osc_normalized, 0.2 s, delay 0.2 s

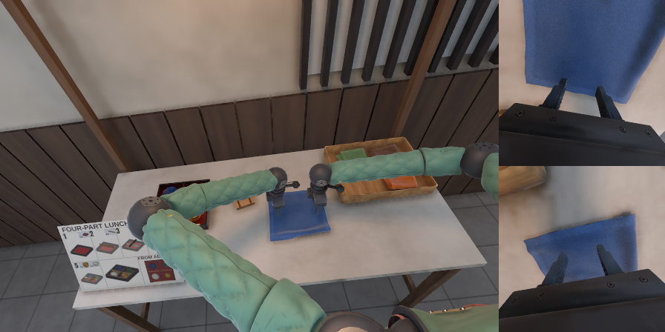R 700 124 854, 0 0 -100, -100 3 0, 56. L 705 295 855, -1 0 -100, -100 3 1, 55. Base. Camera 46 353 1878, 67 4 -74, -6 -99 -10

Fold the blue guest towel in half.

[0.004, 0.003, -0.060, 0.000, 0.000, 0.000, -0.01, 0.002, 0.004, -0.063, -0.001, 0.005, -0.002, 0.00, 0.000, 0.000, 0.000]
